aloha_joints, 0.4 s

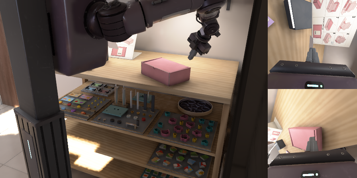R joints 110 39 -125 77 -39 34 -26, 640 -173 139, 19 49 -85, -17 -84 -52, 0. L joints 92 80 -87 125 -66 -33 48, 533 342 192, 69 14 -71, 70 15 70, 0. Torso joints 734. Base. Camera -469 -795 506, 68 62 -40, 67 -74 0
[1.611, 1.401, -1.522, 2.175, -1.151, -0.576, 0.846, 0.00, 1.918, 0.684, -2.184, 1.340, -0.684, 0.592, -0.453, 0.00, 0.734, 0.000, 0.000, 0.000]

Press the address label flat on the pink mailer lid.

[1.634, 1.105, -1.537, 2.148, -1.263, -0.633, 1.035, 0.00, 1.917, 0.683, -2.182, 1.332, -0.681, 0.596, -0.451, 0.00, 0.732, 0.000, 0.000, 0.000]
